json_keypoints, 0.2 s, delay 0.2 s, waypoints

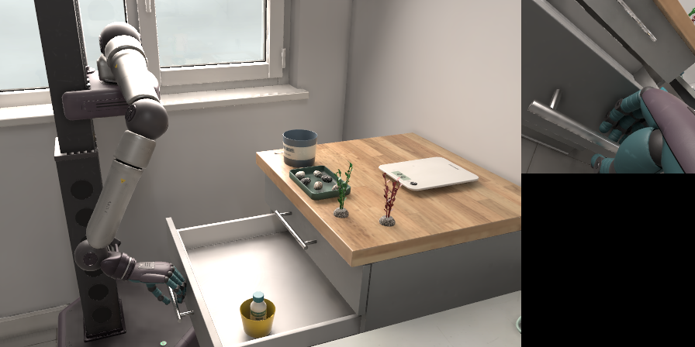R 92 -427 28, 37 -14 -92, 91 -15 39, 23, tips 15 26 125, 21 67 125, 4 61 125, -12 62 122, -27 70 109. Camera -48 -1461 823, 31 86 -40, 94 -34 0
{"arm": {"points": [47.2, -410.1, 138.7, 72.1, -423.5, 20.1, 111.0, -429.8, 36.7], "thumb": [14.9, 26.0, 124.6], "index": [21.1, 66.9, 125.1], "middle": [4.1, 60.7, 124.8], "ring": [-12.4, 62.5, 122.1], "little": [-27.3, 69.9, 109.4]}}

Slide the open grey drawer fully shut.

{"arm": {"points": [119.0, -406.6, 140.0, 147.0, -419.4, 22.7, 178.8, -424.9, 36.1], "thumb": [14.9, 31.0, 124.6], "index": [21.1, 62.9, 126.1], "middle": [4.1, 56.7, 125.8], "ring": [-12.4, 56.5, 121.1], "little": [-27.3, 64.9, 109.4]}}
